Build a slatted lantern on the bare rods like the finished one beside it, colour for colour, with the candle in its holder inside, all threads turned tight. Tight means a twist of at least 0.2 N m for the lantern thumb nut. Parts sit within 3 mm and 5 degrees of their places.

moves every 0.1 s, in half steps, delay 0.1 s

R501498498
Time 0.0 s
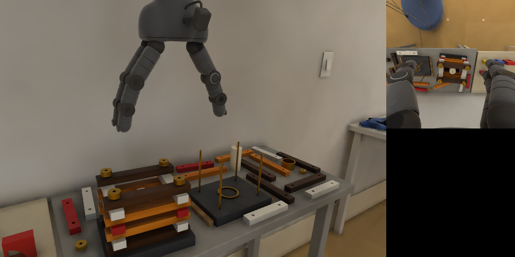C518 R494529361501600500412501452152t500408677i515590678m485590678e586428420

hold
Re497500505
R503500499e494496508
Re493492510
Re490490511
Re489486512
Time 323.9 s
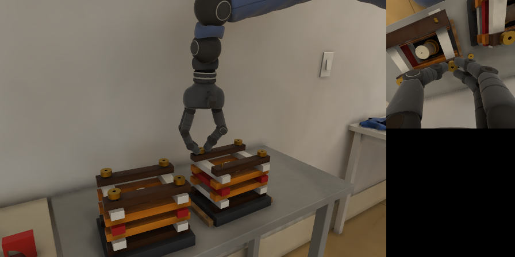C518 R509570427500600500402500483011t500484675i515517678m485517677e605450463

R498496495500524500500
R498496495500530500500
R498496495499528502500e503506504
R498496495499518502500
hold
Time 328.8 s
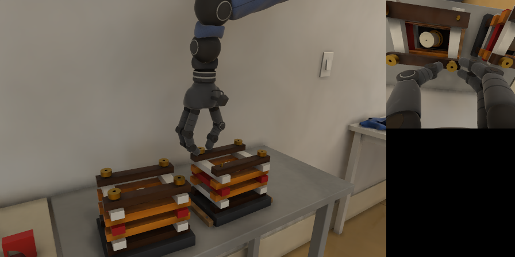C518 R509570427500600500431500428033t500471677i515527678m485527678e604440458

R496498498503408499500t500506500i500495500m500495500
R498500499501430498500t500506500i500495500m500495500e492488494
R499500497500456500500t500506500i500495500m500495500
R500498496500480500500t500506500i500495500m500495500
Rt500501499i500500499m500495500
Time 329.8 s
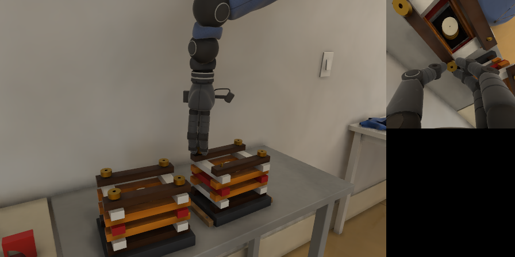C518 R508570428500600500482500402014t500481677i515519678m485517678e602438457

R503496495502538501500t500527487i500479492m500484493e504508505
R501496494500538500500t500529485i500477490m500482492
R501496494500534500500t500530484i500477490m500481491
R500496496500522500500i500478491
Ri500480491m500480491
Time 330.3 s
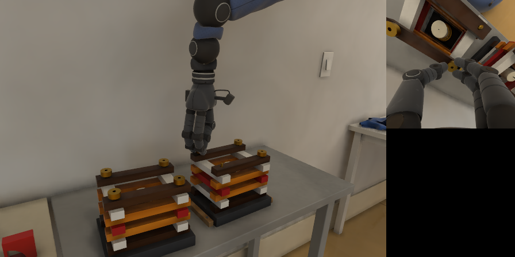C518 R509570428500600500452500412010t500483676i515516677m485515677e603440458

hold
hold
R500496496500512500500
R500496496499524502500
R500496496499530502500e503508504
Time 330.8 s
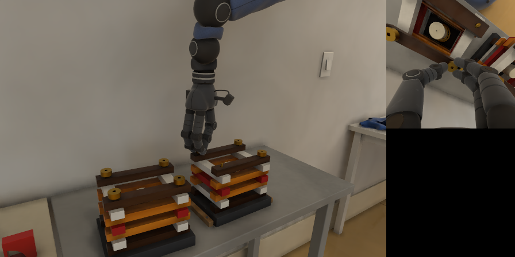C518 R509570428500600500446500416010t500483676i515516677m485515677e603440458

R499496497500528500500
R497496496500518500500
hold
hold
R497496496500514500500
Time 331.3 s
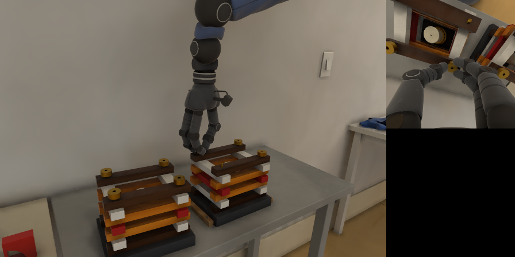C518 R509570427500600500433500426010t500483676i515514676m485517677e604441459

R497496496500526500500t500529485i500482492m500477490
R497496496500532500500
R497496496500530500500
R496496498500520500500
Ri500484493m500475489
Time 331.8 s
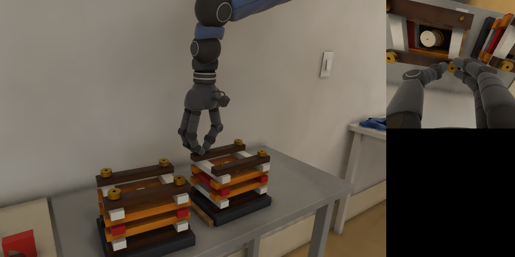C518 R509570427500600500421500439010t500483676i515513676m485518677e604443460

hold
hold
Rt500515494i500492497m500486496
Rt500499500i500499500m500499500
Rt500499500i500501500m500501500
Rt500498500i500503500m500503500
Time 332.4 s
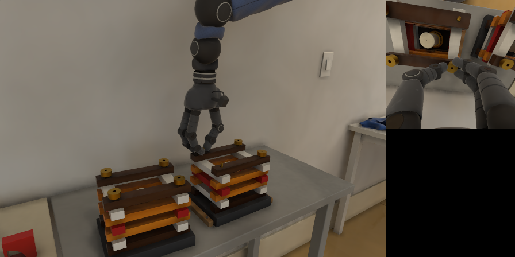C518 R509570427500600499419500442013t500481677i515513677m485519678e604443460

R496496500t500498500i500505500m500504500
Rt500494500i500510501m500507500
R498496499502502501500t500493500i500512501m500505500
Rt500494500i500512501m500503500
Rt500497500i500506501
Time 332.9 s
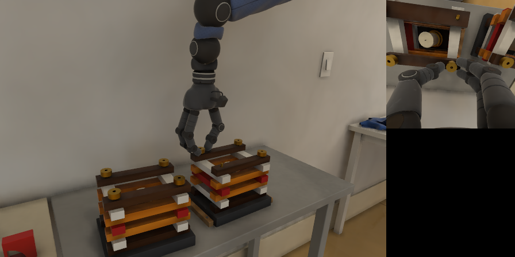C518 R509570427500600500418500443028t500474677i515524677m485526678e604443460

Ri500501500
R497488496500502500500
R495476497500508500500i500498500
R487468495500522500500e493488492
R476468494499540497500e480490490
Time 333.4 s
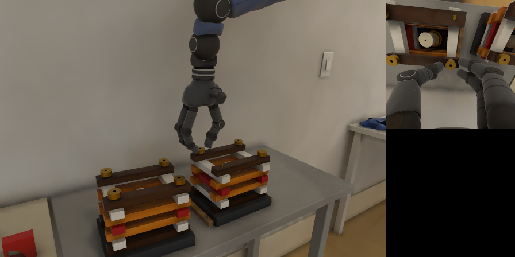C518 R508567427500600500415500447032t500472677i515526678m485526678e604442459

R465476493499556497500e470504493
R460488495499564497500e468514497
R460496495496566498500e468518497
R463498494496566498500
R463506494498566499500
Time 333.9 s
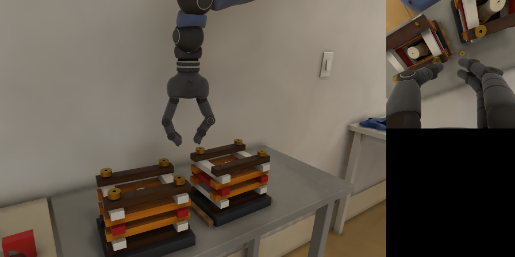C518 R497564427502600497400502506031t500472677i515526678m485526678e595443457

R461522493498564499500
R463548494497560501500e468548506
R469574495499550502500
R478592495499540502500
R482600495499530502500
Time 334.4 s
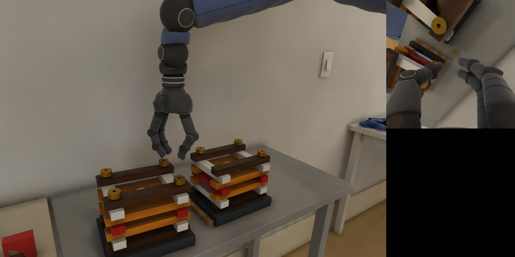C518 R488576426501600495414503551031t500472677i515526678m485526678e587453458

R488596496499522502500e476568508
R493590496500514500500e479558505
R496574498502508501500e485550503
R499552497501504503500
R499526497
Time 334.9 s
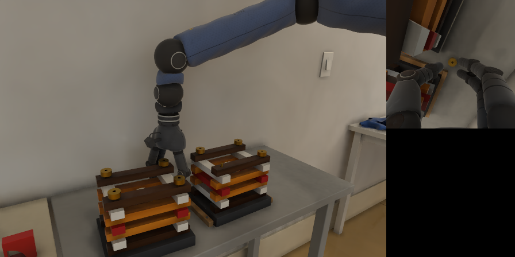C518 R486601425500600495423503564031t500472677i515526678m485526678e581470459

R501510498
hold
hold
hold
R501508498503500499500
R501520498505500498500t500504500i500496500m500496500
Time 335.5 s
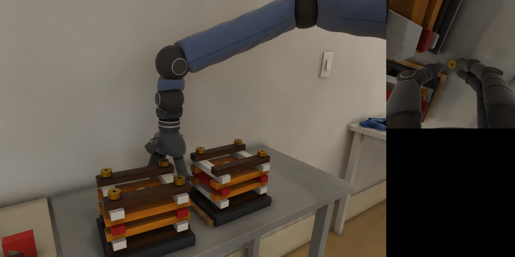C518 R486603425499600495424503564031t500472677i515526678m485526678e581473460

R501526498504500500500t500508500i500493500m500493500
R499522497t500508498i500495499m500495499
R502512496t500503500i500498500m500498500
Rt500504500i500496500m500496500
hold
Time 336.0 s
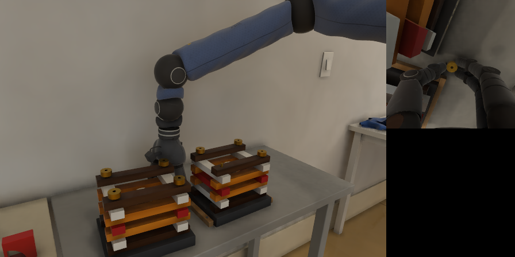C518 R486609426499600497424501565019t500480676i515520677m485521677e579476459

Rt500504500i500496500
R499496497t500503499
R499482497t500513494i500490496m500491496
R501462498t500522489i500483492m500484493e502476496
R501434498500498500500t500520491i500483493m500485494
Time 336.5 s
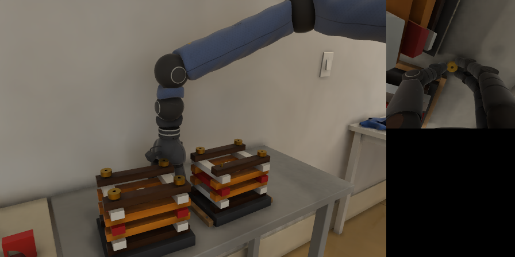C518 R486608426499600497424501564014t500482676i515519678m485518678e579475459

R502410496500492500500
R505396494501480498500e514438494
R508392493501468498500e514430489
R511400492501452498500e517432489
R516414490501438498500e517440489
